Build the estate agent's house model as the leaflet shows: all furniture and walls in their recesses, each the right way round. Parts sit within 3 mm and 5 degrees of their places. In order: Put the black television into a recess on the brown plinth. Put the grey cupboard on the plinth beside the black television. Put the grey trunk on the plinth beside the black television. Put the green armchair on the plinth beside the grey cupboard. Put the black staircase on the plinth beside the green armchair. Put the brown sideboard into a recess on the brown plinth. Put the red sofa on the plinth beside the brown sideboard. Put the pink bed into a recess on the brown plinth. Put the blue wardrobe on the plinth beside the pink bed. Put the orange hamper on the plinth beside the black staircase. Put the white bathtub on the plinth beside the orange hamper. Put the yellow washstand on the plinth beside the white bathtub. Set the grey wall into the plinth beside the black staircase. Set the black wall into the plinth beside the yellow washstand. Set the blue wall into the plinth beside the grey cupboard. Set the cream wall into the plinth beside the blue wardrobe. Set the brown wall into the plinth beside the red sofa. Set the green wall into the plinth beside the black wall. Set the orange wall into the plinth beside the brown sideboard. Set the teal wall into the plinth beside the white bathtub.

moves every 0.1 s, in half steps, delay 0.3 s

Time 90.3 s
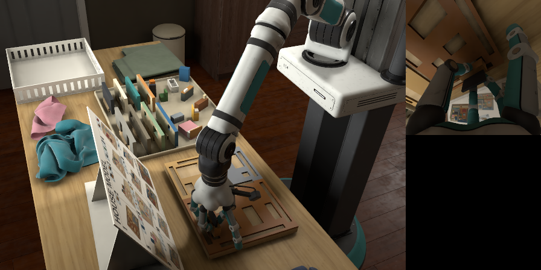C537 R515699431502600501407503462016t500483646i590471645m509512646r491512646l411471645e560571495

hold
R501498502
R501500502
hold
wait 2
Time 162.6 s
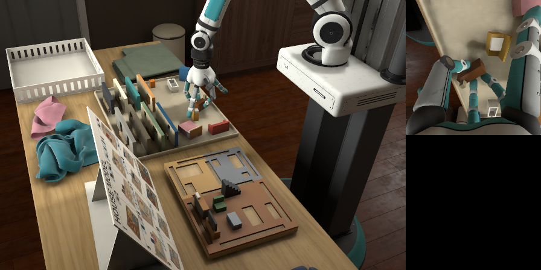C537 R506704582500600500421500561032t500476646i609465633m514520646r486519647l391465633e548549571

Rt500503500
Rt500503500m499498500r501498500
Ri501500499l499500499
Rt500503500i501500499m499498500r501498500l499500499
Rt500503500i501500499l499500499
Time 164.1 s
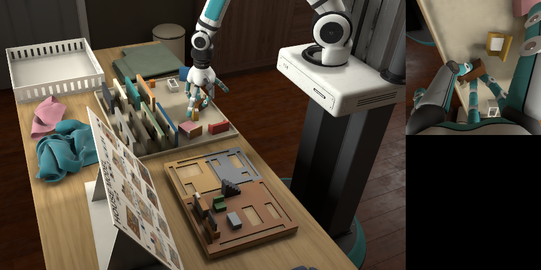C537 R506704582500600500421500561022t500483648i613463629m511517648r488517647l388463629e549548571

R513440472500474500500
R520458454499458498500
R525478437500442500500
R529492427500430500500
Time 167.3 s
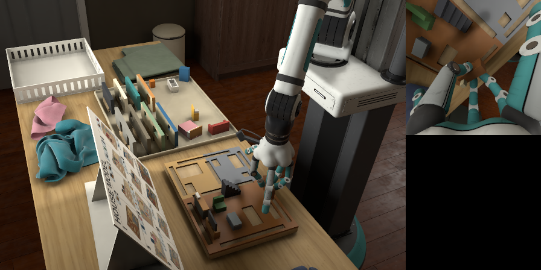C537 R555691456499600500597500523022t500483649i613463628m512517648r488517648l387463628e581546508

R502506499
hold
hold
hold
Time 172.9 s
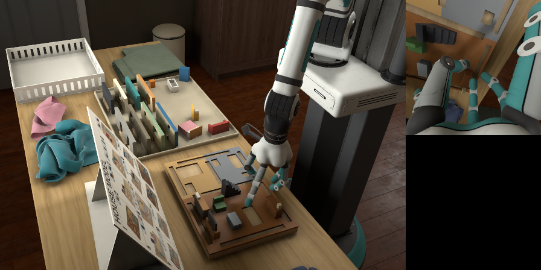C537 R551692466498600500593502464033t500475647i613463629m515520646r486520647l387463629e579543513

R483498556500576500500
R483498556500576500500
R482498558500576500500
R482498558500576500500
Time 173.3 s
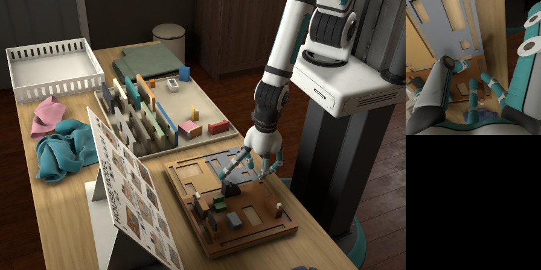C537 R547692478499600501558501419033t500475647i613463629m515520646r486520647l387463629e577541519

R483498556500574500500
R483500556500574500500
R480498556500576500500
R482498558500576500500
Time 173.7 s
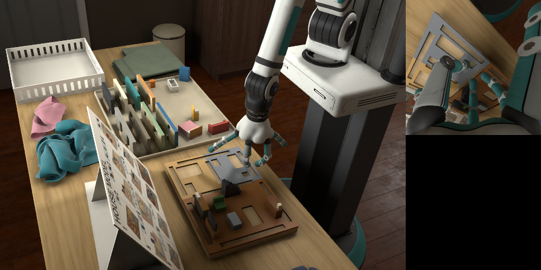C537 R543692491500600501504501400033t500475647i613463629m515520646r486520647l387463629e574539525

R483498556500576500500
R483500556500576500500
R482498558500576500500
R482498558500576500500
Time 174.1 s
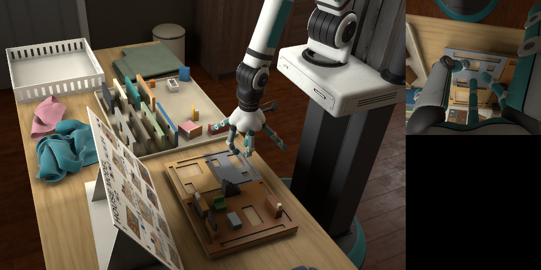C537 R539692503501600501448501415033t500475647i613463629m515520646r486520647l387463629e572538530

R483498556501576502500
R483500556501574502500
R482500558500574500500
R482498558500576500500
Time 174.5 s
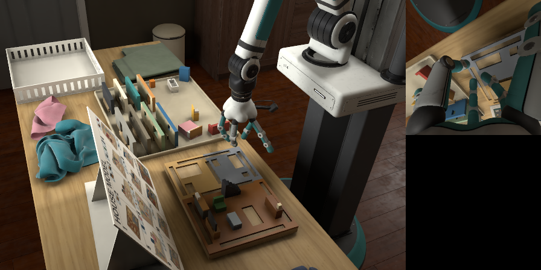C537 R534692515501600500409501458033t500475647i613463629m515520646r486520647l387463629e570537536

R483498556500576500500
R482498555501576502500
R480498556501576502500
R483500556501574502500
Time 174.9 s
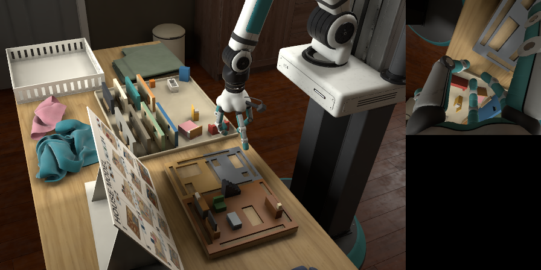C537 R530693527501600499401501514033t500475647i613463629m515520646r486520647l387463629e568536543

R485500555500572500500
R485498550502568499500
R486498541503556500500
R491500530501540502500
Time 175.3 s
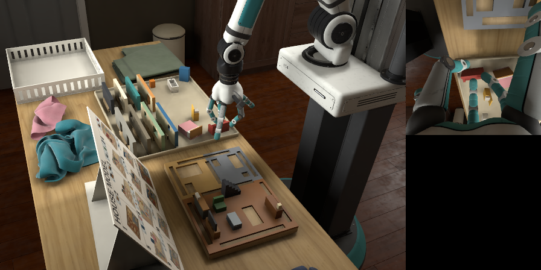C537 R526693539500600499425501566033t500475647i613463629m515520646r486520647l387463629e566536548

R495500519500524500500
R497500510500512500500
hold
hold
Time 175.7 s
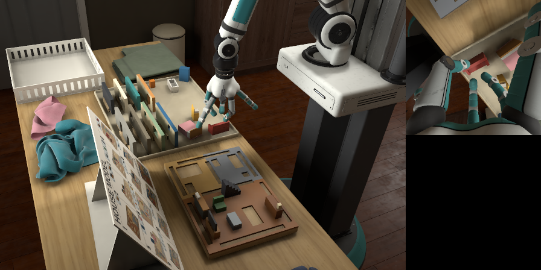C537 R524693546500600499450501587033t500475647i613463629m515520646r486520647l387463629e564537552

hold
hold
hold
hold
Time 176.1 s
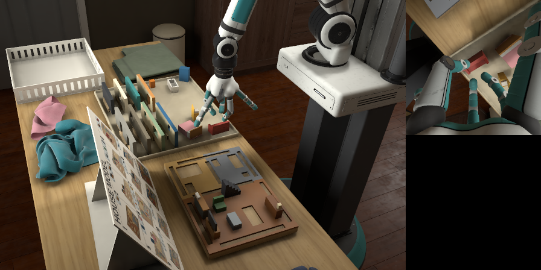C537 R523693546500600500451500587033t500475647i613463629m515520646r486520647l387463629e564537552

hold
R503504500t500504500m498497500r502497500
R503510500t500506500m497496500r503496500
R501514502r503496500
R501512502t500502499m499499499r501498499
R501508502t500505497i497501503m497496498r503496498l503501502
R503508500t500501500i501500500m500501500r501500500l501500500
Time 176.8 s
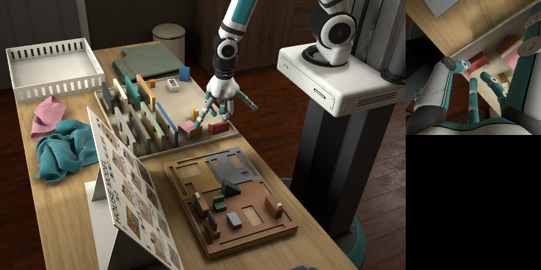C537 R524694546500600500451500587026t500480647i613463629m513517647r487517647l387463629e562538551

R503514498t500503499i499500501m499498499r502498499l501500501
R503520498t500505498i496501504m498497498r502497498l503501503
R503522500i493502506l506502505
R501522502i493503506l506502505
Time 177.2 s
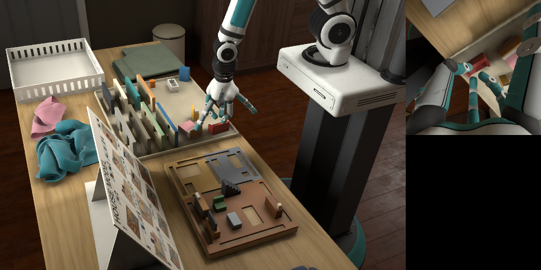C537 R524697546500600500451500587020t500483646i613463629m511515646r490515646l389464630e560540551

R501516502i494502505m499499500l506502505
R501506502i494502505l506502505
R501502502i495502504l506502504
Ri497501502r501499500l506502504
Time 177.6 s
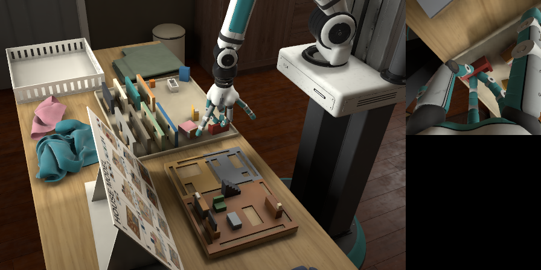C537 R524702545500600500451500587012t500488643i605466636m509512644r491512644l394466635e555543550

Rl506502504
Rl507502504
Rt500501500m499499500r501499500
Rt500503499m498497499r502497499
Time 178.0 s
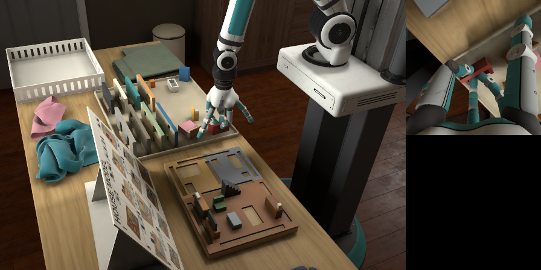C537 R524703545500600500451500587012t500488643i599468640m509512644r492512644l401468640e554543550

R501496502t500503498r502497498l504501502
R501490502t500504498m498497498r502496498l504501502
R502478499500498500500
R506454488500494500500l502501501
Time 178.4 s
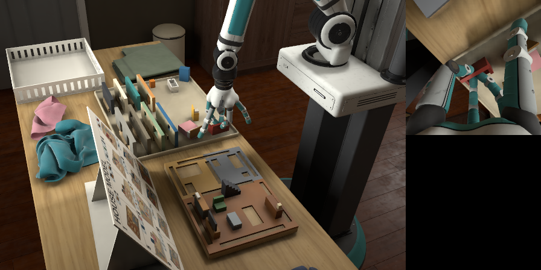C537 R524703545500600500451500587010t500489643i597469642m508511644r492511644l407470643e555543550

R507434474501488502500
R512432447500478500500
R517444421500466500500
R521468400500458500500
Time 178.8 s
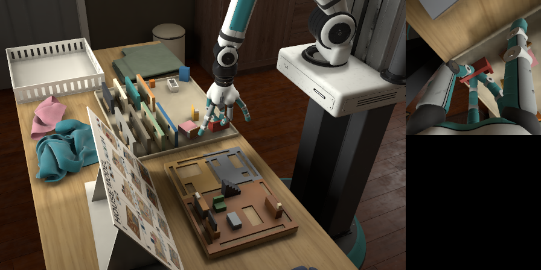C537 R524695543500600500449500586009t500489643i597469642m508511644r493510644l410471645e564537550

R524488387499452498500
R524498382499448498500
R527500379499448498500
R526498378499448498500t500504498
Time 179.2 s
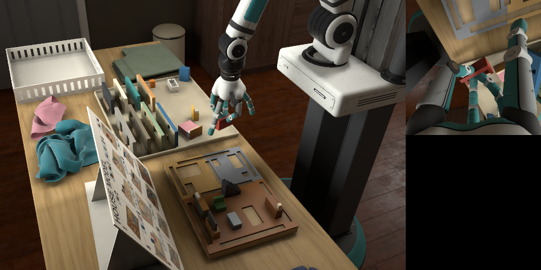C537 R528686525499600501428499569009t500489643i597469642m508511644r493510644l410471645e574534543

R526500378499448498500
R525500379497448500500
R526500381497448500500m499497499
R526500381496450498500
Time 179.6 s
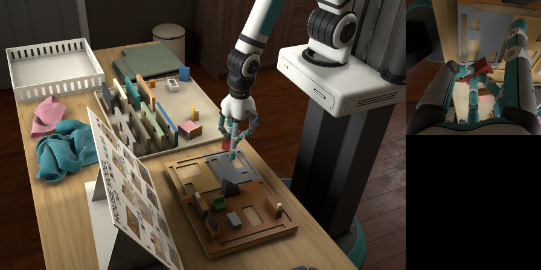C537 R534685498499600501407499536009t500489643i597469642m508511644r493511644l410471645e575536531

R526502381498450497500
R524510385499450498500
R523520390497454500500r502496498
R519532414497462500500
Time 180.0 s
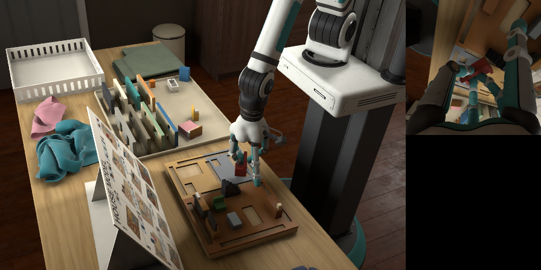C537 R540685471500600500400500498009t500489643i597469642m508511644r493511644l410471645e576541518

R515540438497472500500
R507532464498484501500
R505516483500492500500m498497499
R503504498
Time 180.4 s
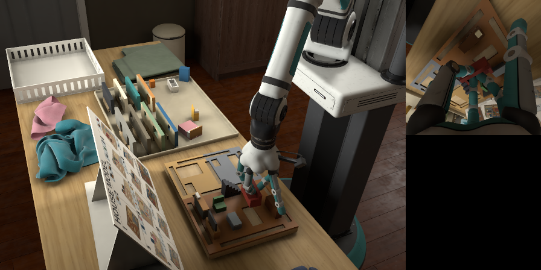C537 R544691450500600501406500467009t500489643i597469642m508511644r493510644l410471645e576550505

R501500502497500500500
R500498503t500505498m498497498
hold
hold
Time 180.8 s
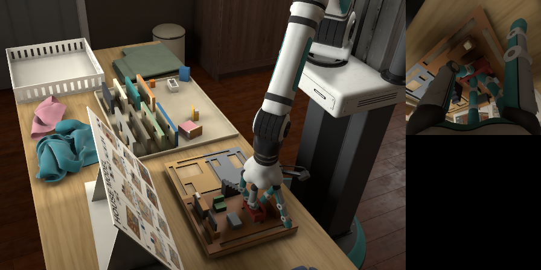C537 R545695446500600501408500461009t500489644i597469642m508511645r493510644l410471645e575552502

Rm498496498r503496498
hold
R500496503
Rt500505497r503495497
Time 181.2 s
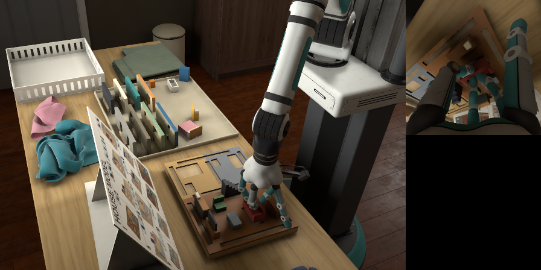C537 R545695446500600500408500461008t500489644i597469642m507511645r493511644l410471645e575552503

hold
hold
R501502502498500501500
R501506504497500502500
